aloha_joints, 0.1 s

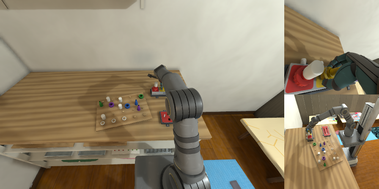R joints -16 29 -14 85 -26 44 61, 596 -14 66, -1 2 -100, 76 -65 -2, 27, tips 12 20 104, 21 59 105, 5 59 105. Torso joints 450. Base. Camera 20 157 583, 70 -2 -72, -3 -100 0
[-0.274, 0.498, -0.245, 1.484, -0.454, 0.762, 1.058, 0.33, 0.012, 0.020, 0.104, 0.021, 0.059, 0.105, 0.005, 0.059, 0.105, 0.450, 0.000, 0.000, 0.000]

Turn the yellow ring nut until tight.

[-0.366, 0.749, -0.344, 1.112, -0.429, 1.258, 1.575, 0.15, 0.016, 0.039, 0.098, 0.019, 0.050, 0.103, 0.005, 0.048, 0.102, 0.450, 0.000, 0.000, 0.000]
